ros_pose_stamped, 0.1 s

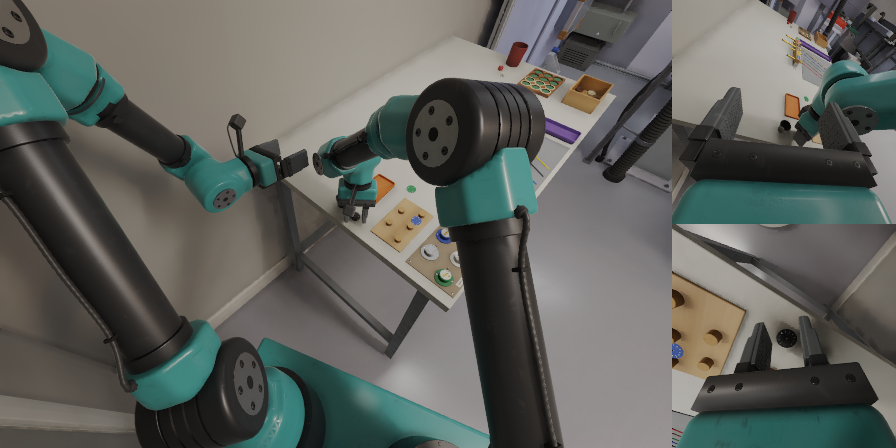R 521 166 28, -22 -7 -97, -32 95 0, 36. L 502 335 206, 91 -38 -16, -33 -91 26, 94. Camera 37 27 691, 54 22 -81, 38 -93 0
right_pose: {position: {x: 0.5211, y: 0.1665, z: 0.0282}, orientation: {x: 0.163, y: -0.980, z: 0.018, w: 0.113}}
right_gripper: {position: 0.0359}
left_pose: {position: {x: 0.5015, y: 0.3351, z: 0.2060}, orientation: {x: 0.761, y: -0.048, z: 0.611, w: 0.211}}
left_gripper: {position: 0.0940}

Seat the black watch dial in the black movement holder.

right_pose: {position: {x: 0.5224, y: 0.1660, z: 0.0232}, orientation: {x: 0.163, y: -0.980, z: 0.018, w: 0.113}}
